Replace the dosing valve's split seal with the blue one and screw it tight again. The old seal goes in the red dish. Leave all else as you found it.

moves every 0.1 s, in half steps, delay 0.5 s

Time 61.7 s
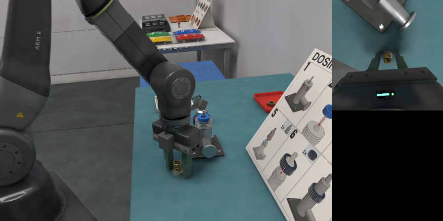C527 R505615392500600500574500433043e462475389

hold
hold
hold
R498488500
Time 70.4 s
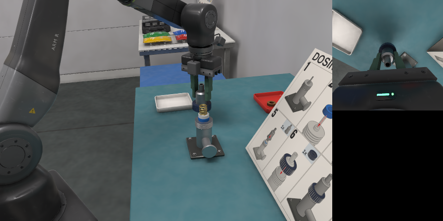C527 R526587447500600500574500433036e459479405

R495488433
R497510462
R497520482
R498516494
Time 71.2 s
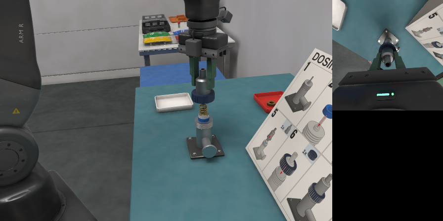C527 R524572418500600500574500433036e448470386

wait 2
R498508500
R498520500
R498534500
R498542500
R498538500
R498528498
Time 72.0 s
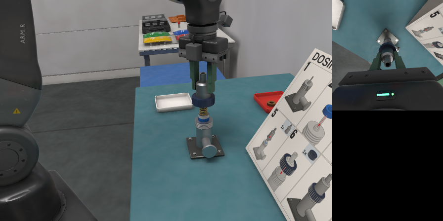C527 R524573417500600500574500433036e449470387

R498524498
R498522498
R498516500
R498510500
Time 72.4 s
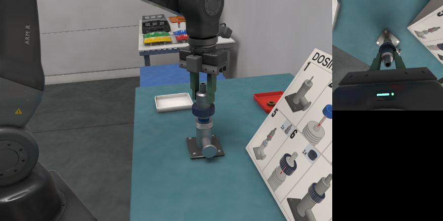C527 R524582418500600500574500433036e452472389

hold
hold
hold
hold
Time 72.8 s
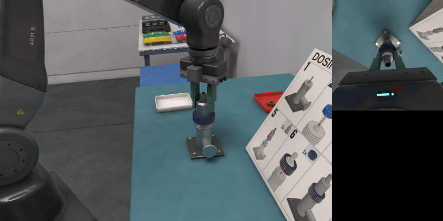C527 R524587418500600500574500433036e454473391

hold
hold
hold
R498500498500500500531
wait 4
R498498500
R498504500
R498516500
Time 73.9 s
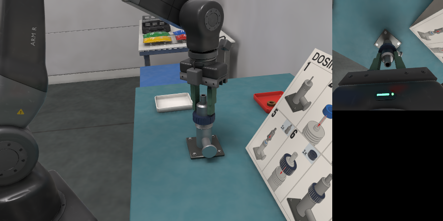C527 R524587418500600500574500433036e455473391

R500522500
R500522500
R498516500500500498479
hold
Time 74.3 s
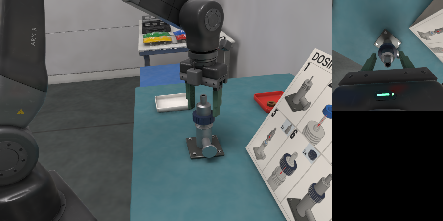C527 R524587417500600500574500433067e455473391

R498500498
hold
R498500500500500500460
R498500500500500500490
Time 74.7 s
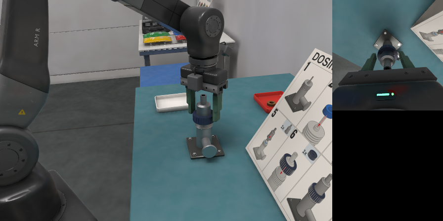C527 R524592418500600500574500433067e457475393

R498500500500500500490
R498500500500502500490
hold
hold
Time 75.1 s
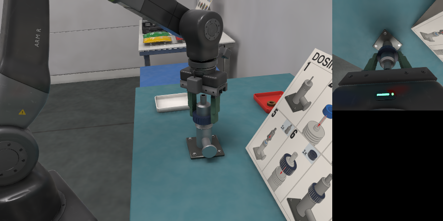C527 R524593418500600500574500433056e457475393

hold
hold
R498500500500528500500
R498502500500558500500
R498502500500584500500
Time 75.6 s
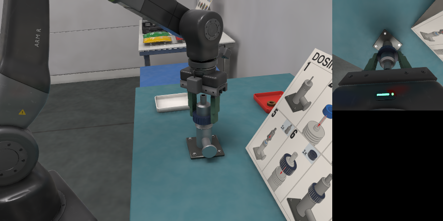C527 R524593418500600500574500432056e457475393

R498502500500598500500
R498502500500606500500
R498502500502608500500
R498502498502608500500
R498502498500606500500
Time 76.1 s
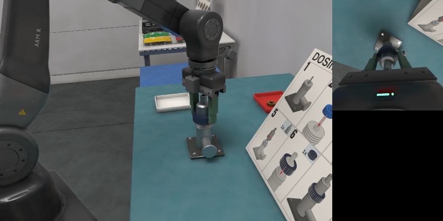C527 R524593418500600500544500410056e457475393

R498502498500606500500
R498502498502608500500
R498502498500608500500
R498502498500608500500
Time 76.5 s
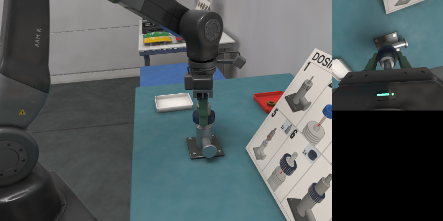C527 R524593418500600500468500405056e458475393

R498502498500608500500
R498502498500606500500
R498502498500606498500
R498502498500604498510
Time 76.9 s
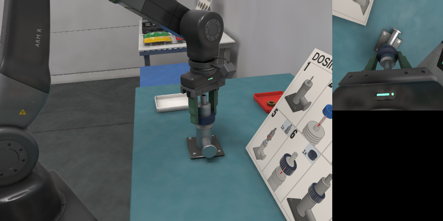C527 R524593418500600500410500456056e458475393

R498502498500582500506
R498502498500554500510
R498502498500528498500
hold
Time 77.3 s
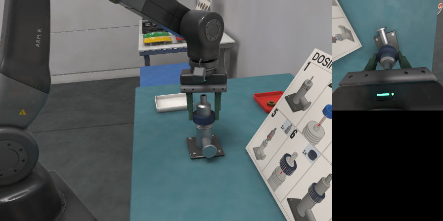C527 R524593418500600500405500532056e458475393

hold
hold
hold
hold
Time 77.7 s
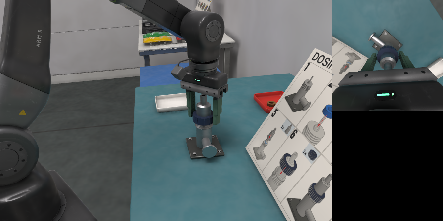C527 R524594418500600500428500569065e458475393

R498498500500470500500
R498498500500438500500
R498498500500414500500
R498498498500398500500
R498498498500390500500
R498500498500390500500
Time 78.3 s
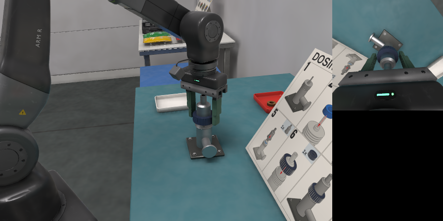C527 R524594418500600500427500568066e458475393

R498500500500390500500
R498498500500390500500
R498498500500388500500
R498498500500388500500
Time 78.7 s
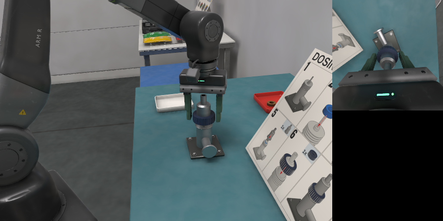C527 R524593418500600500400500508066e458475393

R498498498500390500500
R500498498500390500500
R498500498500390500500
R498500500500390500500
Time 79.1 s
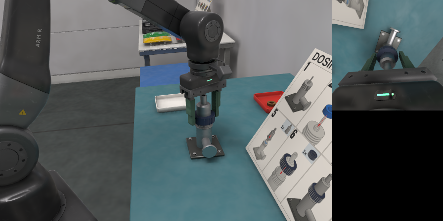C527 R524593418500600500426500433066e458475393

R498498500500388500500
R498498500500388500500
R498498500500390500500
R498498500500390500500
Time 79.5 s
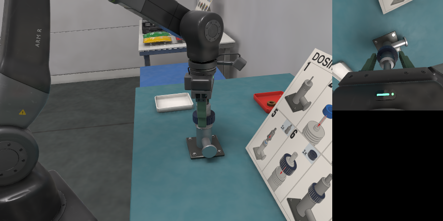C527 R524593417500600500499500400066e458475393

R498498498500388500500
R498498498500388500500
R498498498500390498500
R498500500500390498500
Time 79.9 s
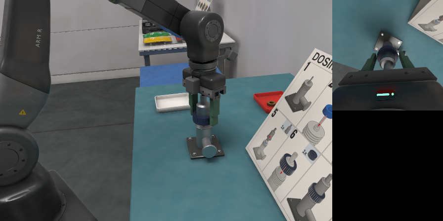C527 R524593418500600500573500431066e458475393

R498500500500390500500
R500498500500390500500
R500498500500388500500
R498498498500388500500
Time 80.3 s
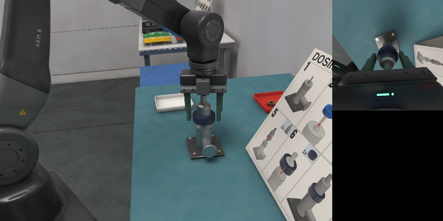C527 R524593417500600500600500506066e458475393

R498498498500390500500
R498498500500394500480
R498498500500416500500
R498500500500444500500
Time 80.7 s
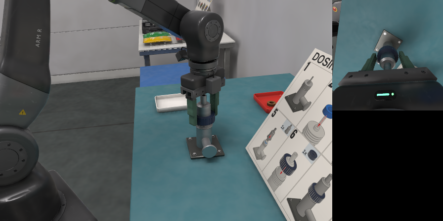C527 R524593418500600500564500577066e458475393

R498500498500472500500
hold
hold
R498498498500500500490
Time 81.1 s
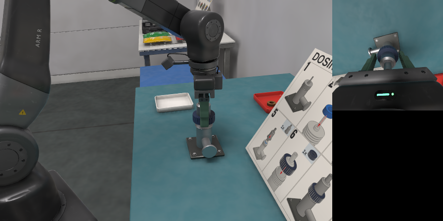C527 R524593418500600500490500600066e458475393

R498498498500500500490
R498498498500506500500
R498498500500530500500
R498498500500558500500
